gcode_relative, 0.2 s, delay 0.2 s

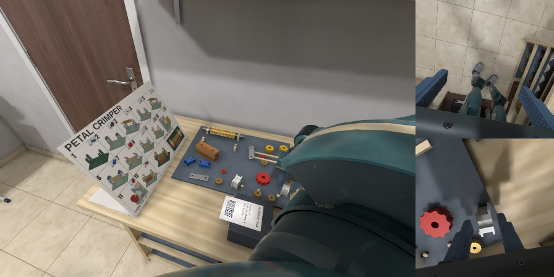R 191 -510 48, 0 0 -100, -95 -30 0, 38. L 360 329 298, 0 0 -100, 49 -87 0, 110. Base. Head -42 41. Camera 92 -57 585, 56 -51 -66, -67 -74 0

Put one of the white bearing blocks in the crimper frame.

T1 G91 G1 X-0.1 Y0.0 Z-0.3
